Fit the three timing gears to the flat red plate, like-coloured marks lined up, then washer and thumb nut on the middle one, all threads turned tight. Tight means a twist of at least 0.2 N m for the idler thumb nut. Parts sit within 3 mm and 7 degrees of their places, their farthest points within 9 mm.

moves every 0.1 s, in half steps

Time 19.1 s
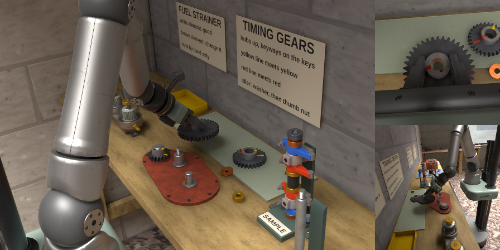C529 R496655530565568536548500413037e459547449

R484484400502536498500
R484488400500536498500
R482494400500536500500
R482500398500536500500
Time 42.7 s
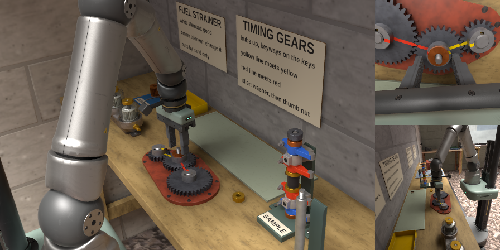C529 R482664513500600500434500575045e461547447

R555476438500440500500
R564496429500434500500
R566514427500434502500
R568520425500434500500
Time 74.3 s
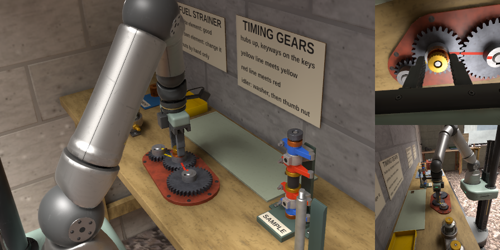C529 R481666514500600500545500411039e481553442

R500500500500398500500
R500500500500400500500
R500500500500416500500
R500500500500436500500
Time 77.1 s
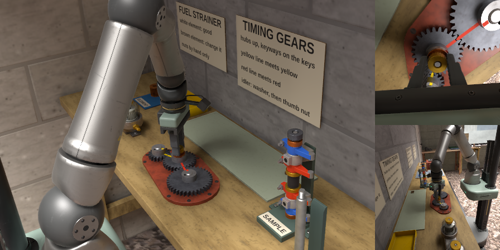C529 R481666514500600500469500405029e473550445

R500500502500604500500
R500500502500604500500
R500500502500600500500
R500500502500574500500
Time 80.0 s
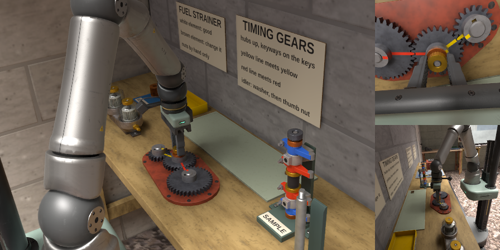C529 R481666514500600500467500594029e456548451

R500500500500534500500
R500500500500534500500
R500500500500534500500
R500500500500534500500
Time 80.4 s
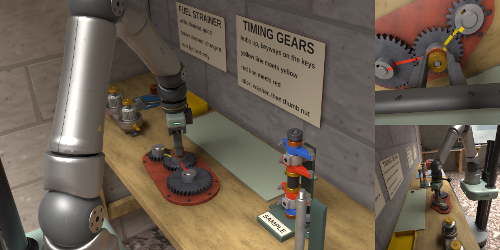C529 R481666514500600500492500600029e454548452

R500500500500532500500
R498500500500528500500
R500500500500524500500
hold
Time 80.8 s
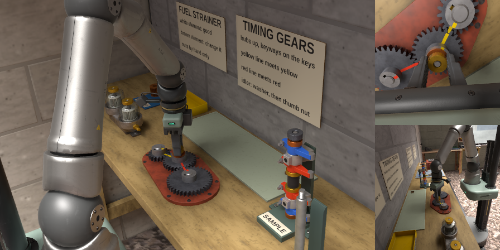C529 R481666514500600500512500599029e453547452

hold
R500500500500518500500
R500500500500530500500
R500500500500522500500
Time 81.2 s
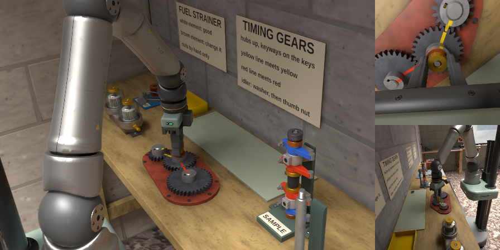C529 R481666514500600500524500597029e452548453

hold
hold
R500500500500500500511
hold
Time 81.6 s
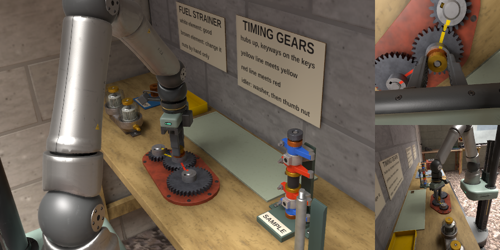C529 R481666514500600500527500596040e452548453

hold
hold
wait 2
R500488500
R500472500500500500540
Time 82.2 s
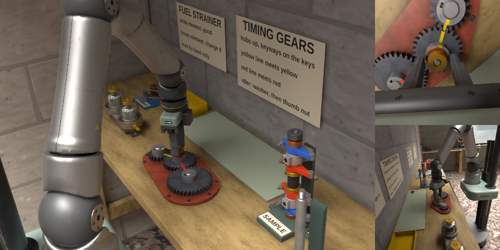C529 R481665514500600500527500596040e452547452

R497448494500500500540
R493430487500500500540
R492422477500500500518
R490426473
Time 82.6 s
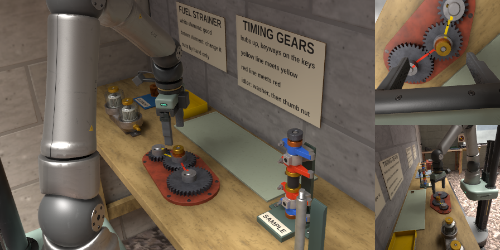C529 R479649511500600501527499596090e449542443

R490450475
R491474483
R497492492
hold
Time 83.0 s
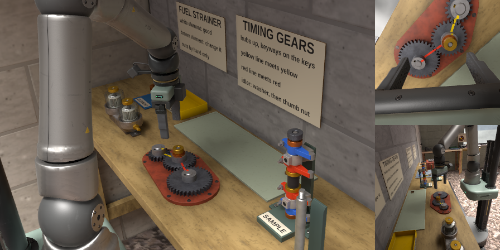C529 R478644507500600500527500596090e446540436

hold
hold
hold
hold
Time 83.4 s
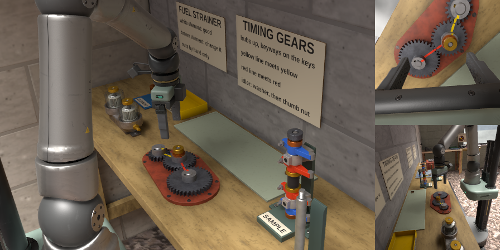C529 R478644507500600500527500596090e446540436

hold
hold
hold
hold
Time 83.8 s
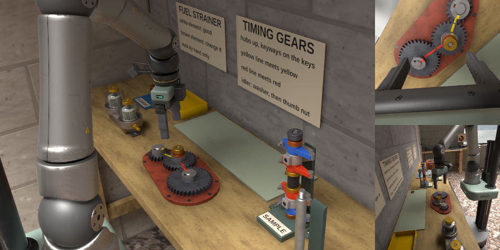C529 R478644507500600500527500596090e446540436

done
